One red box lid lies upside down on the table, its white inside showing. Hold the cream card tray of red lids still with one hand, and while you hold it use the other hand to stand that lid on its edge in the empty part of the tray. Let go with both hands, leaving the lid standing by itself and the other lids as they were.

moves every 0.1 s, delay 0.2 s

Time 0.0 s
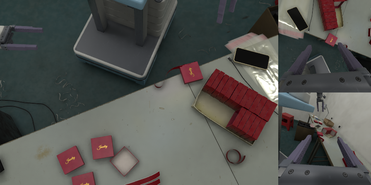C573 R403705362600507499501466406080e357634390 L571702382505590457436470429080e517592415

hold
R503500499 L498500497499501500500
R508501497500499502492 L496500491499503501495
R519501493501499504500 L490500479497506503500
R532502489501498506491 L483500466495510504495
R547503484502497509500 L475500451492515505500
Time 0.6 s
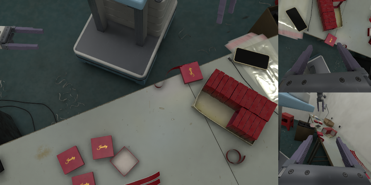C573 R404705362600508499502466406072e358634390 L570702380504590456435469431075e517592414

R559505479502497511489 L467499438490519506494
R569506477502498512500 L462498430489523506500
R575505477502500512488 L459497426489524505494
R578505477502501511500 L457496425488525504500
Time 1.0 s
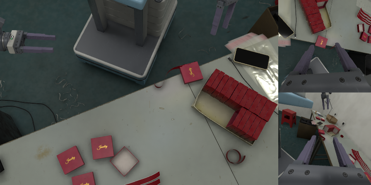C573 R422706355598519503509469405052e372629385 L561702362489585449426458448064e520594408

R579504477501503511488 L456496425488526502494
R580503477501504509500 L455496426488526501500
R581502478501506508489 L455495426487526500494
R581501478502508506500 L454496427487526499500
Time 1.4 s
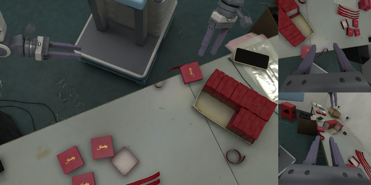C573 R447708348595531501511472405028e390624383 L547701338471578444416452476052e522597398

R581500478502509505492 L453497427487525497495
R581498478502511504500 L452498428487525496500
R580497478502512502500 L451498429487524495496
R580495479503513500500 L451499430486523494500
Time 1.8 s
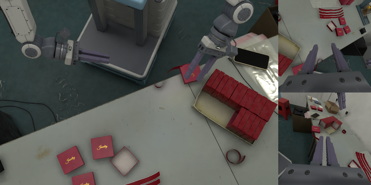C573 R469708342593536495505474404008e404623384 L535700318459572444412452502041e522601388

R579494479503514498492 L450499430485522493500
R579493480504515496500 L449500430485521492500
R578492480505515495500 L449500430484520491500
R578491481506516493500 L448500431483519491500
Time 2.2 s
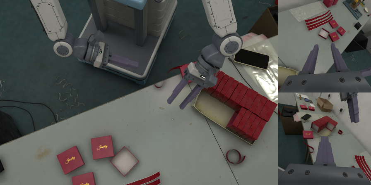C573 R498706335591537482490477403000e423624387 L518700293448567446414462534037e518608372

R577490483507516492500 L448500432482518490500
R574489485507516490500 L450499434482517490500
R569489486508516490500 L453499437483515490500
R561490489507514490500 L459498444484512492500
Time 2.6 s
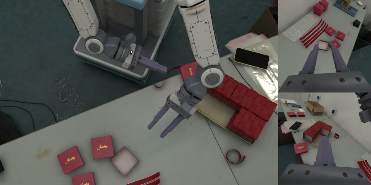C573 R522703329590531470473486405000e438630391 L501700272444563446421479557037e512616360

R551491491507512490500 L466498452486509493500
R539493494505509491500 L475498463488506495500
R527495496504507493500 L482498474491504496500
R516496497 L489499485
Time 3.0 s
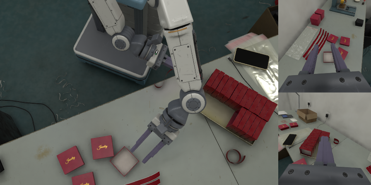C573 R540701326588525460460497409000e448637395 L490699256442559443427495568037e506624351

hold
R503499499
hold
L500499499
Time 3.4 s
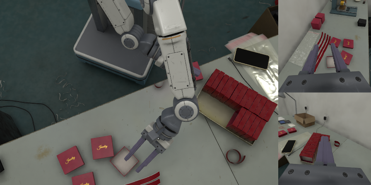C573 R544700326588522457456500410000e450639395 L487699252442557442429499570037e505626350

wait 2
L500500500
R500501500 L500501500
R500505500e500505500 L500505500e500505500
R500510500e500511500 L500511500e500511500
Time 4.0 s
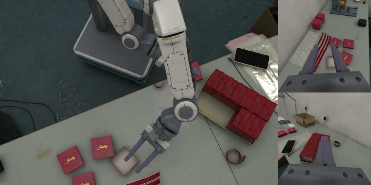C573 R544700326588522457456500410000e450639395 L487699252443557442428499570037e505626350

R500517500e500517500 L500517500e500518500
R500523500e500523500 L500523500e500523500
R500529500e500528499 L500528501e500527499
R500533500e501531499 L500533500e501530499
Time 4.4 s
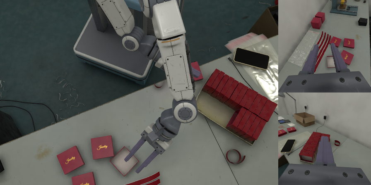C573 R544703326588522457456500410000e450642395 L487703251443557442428499570037e505629350

R499532500e500531499 L500532500e501530499
R499531500e500530499 L500531500e500530499
R500528500e500528500 L500528500e500528500
R500528500e500528500 L500528500e500528500
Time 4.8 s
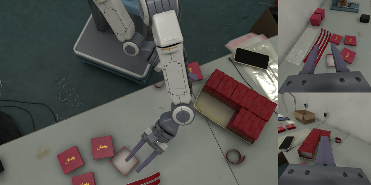C573 R544715326588522457456500410000e450653395 L487714252443557442428499570037e505640349

R500526500e500527500 L500527500e500527500
R500526500e500526500 L500526500e500527500
R500525500e500526500 L500525500e500526500
R500527500e500527500 L500526501e500527500
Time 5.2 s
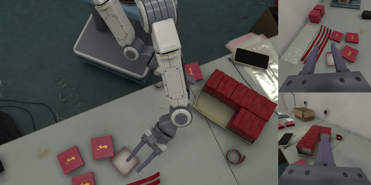C573 R544723326588522457456500410000e450662395 L487723251443557442428499570037e505649349

R500527500e500527500 L500527501e500527500
R500526500e500527500 L500526500e500527500
R500527500e500527500 L500527500e500527500
R500526500e500526500 L500526500e500527500
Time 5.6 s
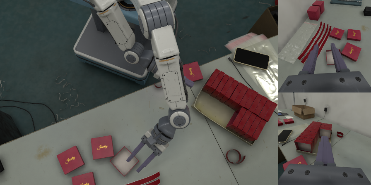C573 R544732326588522457456500410000e450671395 L487731252443557442428499570037e505657349

R500527500e500527500 L500527500e500527500
R500527500e500527500 L500527500e500527500
R500527501e500527500 L500527500e500527500
R500526501e500526500 L500526500e500527500
